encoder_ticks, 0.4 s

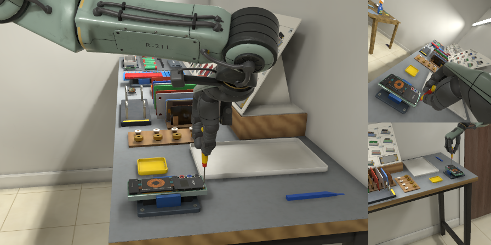R joints 38 44 40 42 -97 -104, 622 -250 139, 2 12 -99, 39 91 12, 1, tips 21 45 148, 31 67 150, 8 63 149, -13 50 71. Torso joints 824. Base. Camera 245 -787 425, 49 80 -35, 85 -52 0
2482,2549,2505,2525,940,869,1,21,45,148,31,67,150,8,63,149,-13,50,71,824,0,0,2048

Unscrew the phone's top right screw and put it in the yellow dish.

2497,2432,2723,2552,987,1066,0,22,49,147,29,60,148,8,63,150,-13,51,70,824,0,0,2048
